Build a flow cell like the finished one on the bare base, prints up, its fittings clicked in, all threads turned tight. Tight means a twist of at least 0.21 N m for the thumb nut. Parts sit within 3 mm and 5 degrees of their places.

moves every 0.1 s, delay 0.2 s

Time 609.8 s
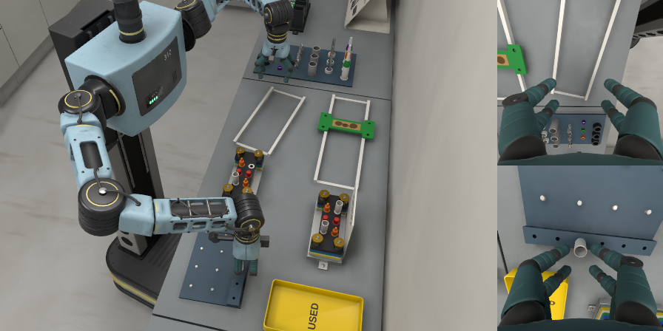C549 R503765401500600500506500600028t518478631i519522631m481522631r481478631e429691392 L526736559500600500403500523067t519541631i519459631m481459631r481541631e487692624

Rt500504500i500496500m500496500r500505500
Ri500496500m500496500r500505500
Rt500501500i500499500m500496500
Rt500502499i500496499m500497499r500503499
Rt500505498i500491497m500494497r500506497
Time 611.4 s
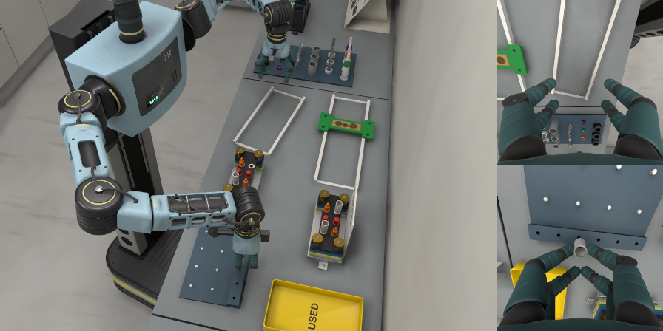C549 R503758403500600500506500600013t518486630i519515631m481508628r481493628e428689391 L526736559500600500403500523067t519541631i519459631m481459631r481541631e487692624

R505479561e523488510
R506486565
R505491567
R505492567
R505493567
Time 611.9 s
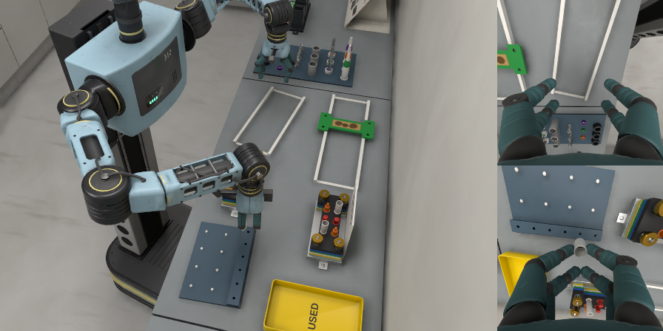C549 R505746424500600500506500600013t518486630i519515631m481508628r481493628e435683394 L526737559500600500403500523067t519541631i519459631m481459631r481541631e487692624

R505493567e537495526
R506493567e537495529
R506493567e536494533 Le500501500
R505494567e535498535
R505495565e534498539
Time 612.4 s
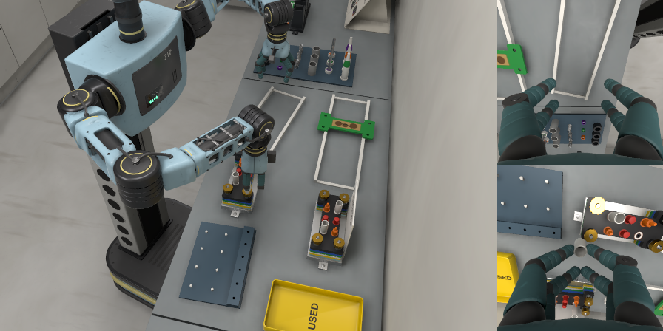C549 R508742452500600499506501600013t518486630i519515631m481508628r481493628e449682404 L526736559500600500403500523067t519541631i519459631m481459631r481541631e487692624

R504500558e529499537
R503507548e523503532
R501517531
R500525517
R499527506
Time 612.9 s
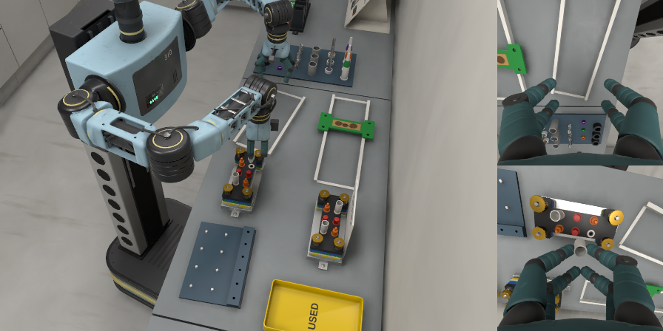C549 R511742478500600499506501600013t518486630i519515631m481508628r481493628e463681419 L526737559500600500403500523067t519541631i519459631m481459631r481541631e487693624

R499522501
R499514500
hold
hold
hold
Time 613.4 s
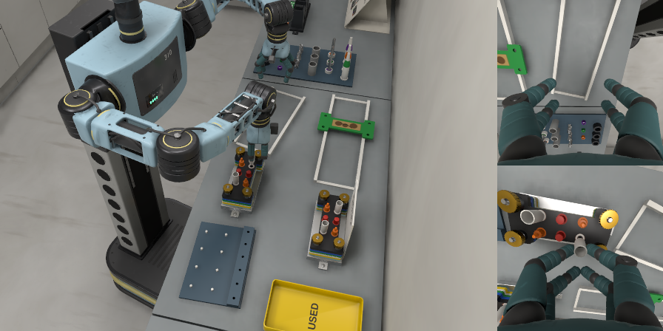C549 R511751483500600500506500600013t518486630i519515631m481508628r481493628e465686422 L526736559500600500403500523067t519541631i519459631m481459631r481541631e487693624

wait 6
R498500500
R498501500501500500500
R498503500
R499504499
R499504499
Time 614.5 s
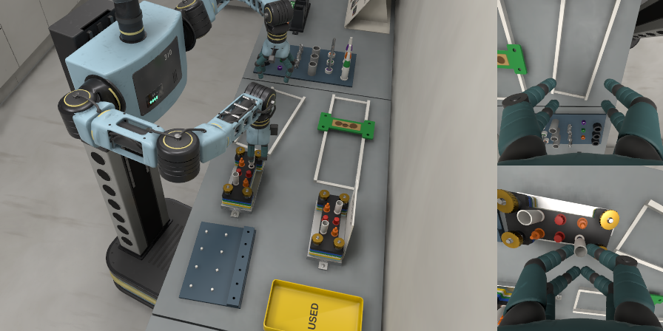C549 R511752483500600501506499600013t518486630i519515631m481508628r481493628e465686422 L526737559500600500403500523067t519541631i519459631m481459631r481541631e487693624

R499503499
hold
hold
hold
R499502500t500508498i500486494m500495498r500506498
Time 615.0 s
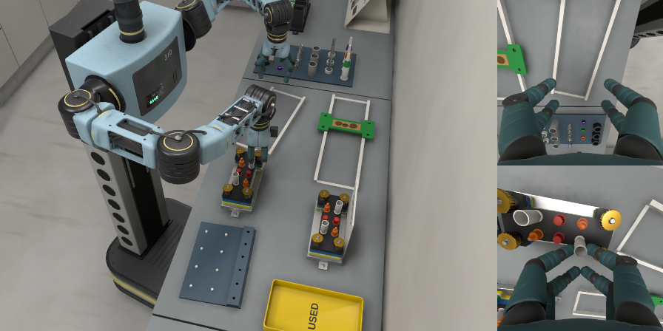C549 R511754483500600501506499600013t518486630i519515631m481508628r481493628e465687422 L526737559500600500403500523067t519541631i519459631m481459631r481541631e487693624

R499504500t500520491i500469482m500478487r500522487
R499508500t500532480i500455463m500464470r500536469
R498509500t501536474i500451453m500460461r500539460
R498512500
R498514500
R499514500
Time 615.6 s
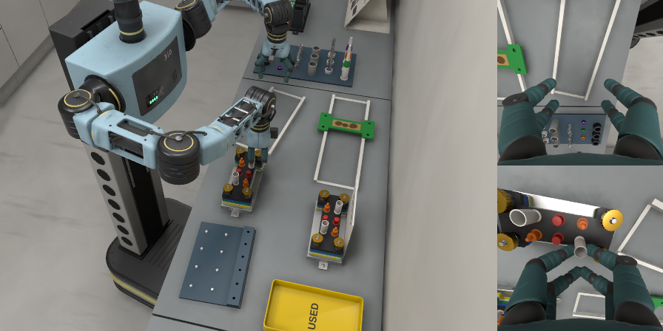C549 R511755483500600501506499600009t518488629i519514630m481505627r481496627e465688422 L526736559500600500403500523067t519541631i519459631m481459631r481541631e487693624

Rt499534476
hold
hold
R498507500
R498503500
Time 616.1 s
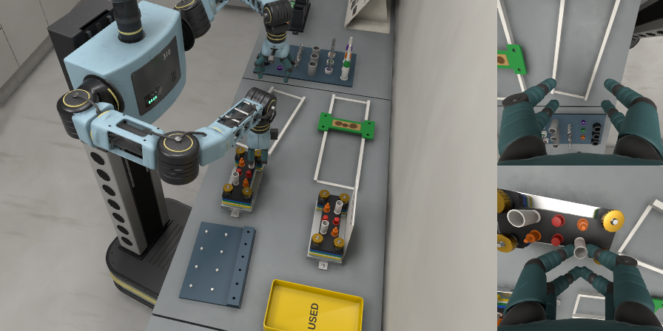C549 R511756483499600501506499600009t519488629i519513630m481505627r481496627e465689422 L525736559500600500403500523067t519541631i519459631m481459631r481541631e487692624

R499499500
R499496500
R498496500
hold
hold
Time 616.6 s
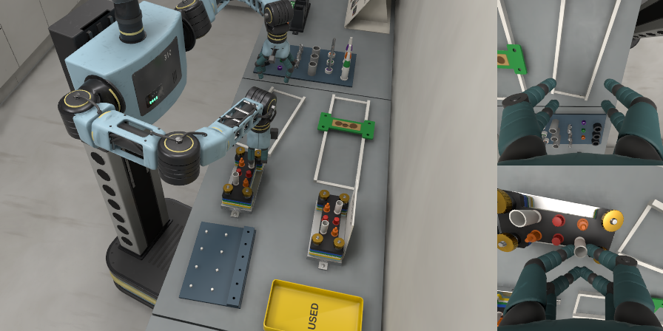C549 R511755483499600501506499600009t518488629i519514630m481505627r481496627e465688422 L526737559500600500403500523067t519541631i519459631m481459631r481541631e487693624

Rt500528484i500459469m500468474r500532473
R499498501t500510496i500483493m500487493r500513493
Rt500499500i500501500m500501500r500499500
R499497500t500497500i500503500m500503500r500497500
R498487498t500496500i500505500m500504500r500496500e499490499
R497475494t500494500i500507500m500510502r500489502
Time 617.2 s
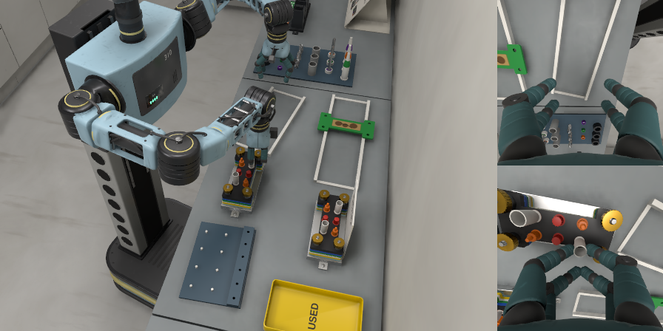C549 R511755483500600501506499600014t519485630i519515631m481507628r481494628e465688422 L526736559500600500403500523067t519541631i519459631m481459631r481541631e487693624

R494463484t500493501i500505501m500511503r500488503
R491458473t500493501i500505500m500512502r500487502
R487462459t500484501i500516500m500521502r500478502
R484468450t500485500i500516500m500519501r500480501
R482476443
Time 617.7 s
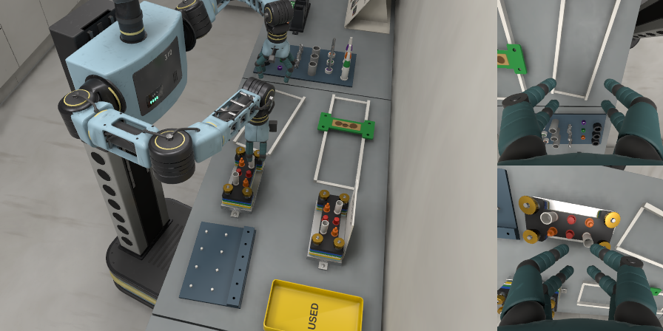C549 R510743477501600501506499600031t519476631i519523631m481520630r481480630e462682418 L526737559500600500403500523067t519541631i519459631m481459631r481541631e487693624

R481482440t500496500m500507500e461491464
R481486439499500501500
R480488438m500502500
R480489438i500501500
R480489439
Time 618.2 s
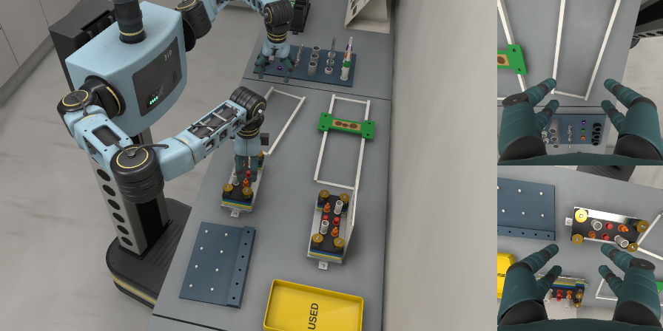C549 R503733454501600501506499600059t519462631i519537631m481537631r481463631e448678403 L526736559500600500403500523067t519541631i519459631m481459631r481541631e487693624

R482490443
R484491450
R487494462e476498491
R491496474499500500500
R494498486
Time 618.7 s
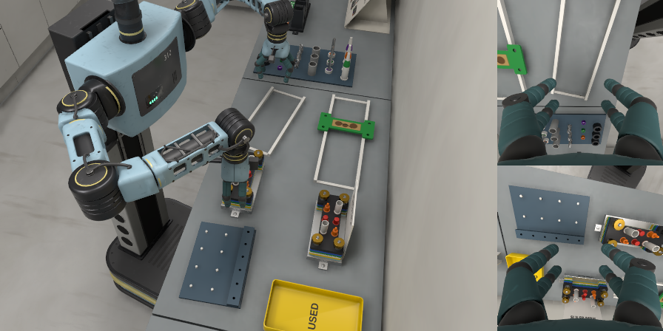C549 R496729430500600501506499600059t519462631i519538631m481538631r481463631e430679393 L526736559500600500403500523067t519541631i519459631m481459631r481541631e487693624

R497499494
hold
hold
hold
hold
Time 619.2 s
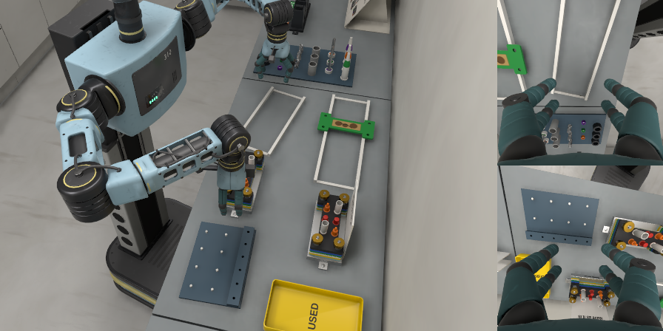C549 R494728425500600500506500600059t519462631i519538631m481538631r481463631e425678391 L526736559500600500403500523067t519541631i519459631m481459631r481541631e487692624

hold
hold
hold
hold
hold
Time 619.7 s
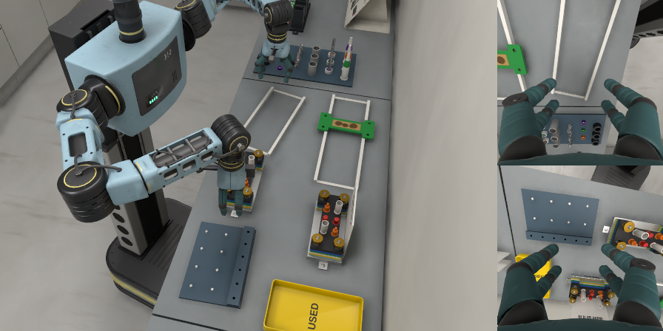C549 R494728425500600500506500600059t519462631i519538631m481538631r481463631e426678391 L526736559500600500403500523067t519541631i519459631m481459631r481541631e487692624

done
